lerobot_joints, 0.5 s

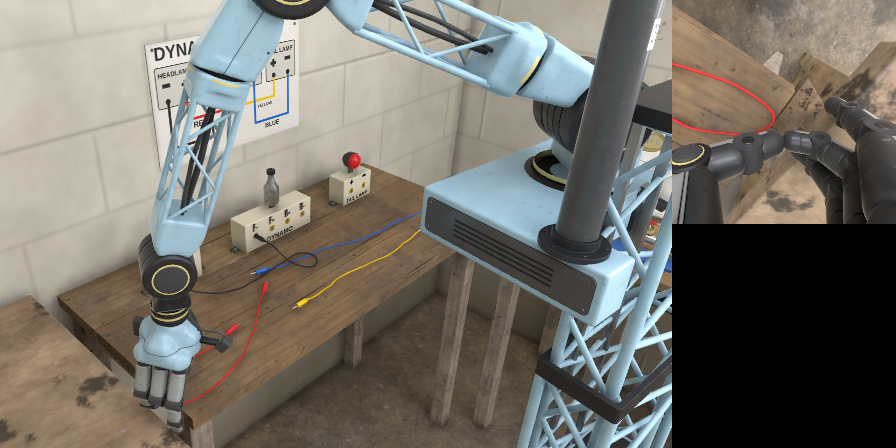R joints -60 61 0 100 -11 15 -57, 398 568 896, 7 3 -100, -61 79 -2, 0, tips 0 -12 154, 30 53 186, 0 8 159, -30 20 182. Torso joints 753. Base. Camera -369 865 1692, 66 -56 -50, -64 -77 3
{"j1.pos": -60.4, "j2.pos": 61.5, "j3.pos": 0.1, "j4.pos": 100.1, "j5.pos": -10.6, "j6.pos": 15.2, "j7.pos": -57.3, "grip.pos": 0, "thumb_x.pos": 0.0, "thumb_y.pos": -11.9, "thumb_z.pos": 153.8, "index_x.pos": 30.3, "index_y.pos": 53.5, "index_z.pos": 186.0, "middle_x.pos": 0.0, "middle_y.pos": 8.2, "middle_z.pos": 159.1, "ring_x.pos": -30.3, "ring_y.pos": 19.9, "ring_z.pos": 182.0, "t1.pos": 753.4, "forward.pos": 0.0, "left.pos": 0.0, "turn_left.pos": 0.0}

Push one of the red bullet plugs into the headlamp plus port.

{"j1.pos": -61.6, "j2.pos": 62.4, "j3.pos": 0.2, "j4.pos": 98.1, "j5.pos": -10.2, "j6.pos": 15.2, "j7.pos": -56.5, "grip.pos": 0, "thumb_x.pos": 0.0, "thumb_y.pos": 3.4, "thumb_z.pos": 143.7, "index_x.pos": 30.3, "index_y.pos": 102.7, "index_z.pos": 172.3, "middle_x.pos": 0.0, "middle_y.pos": -15.1, "middle_z.pos": 141.4, "ring_x.pos": -30.3, "ring_y.pos": 102.8, "ring_z.pos": 172.5, "t1.pos": 752.9, "forward.pos": 0.0, "left.pos": 0.0, "turn_left.pos": 0.0}
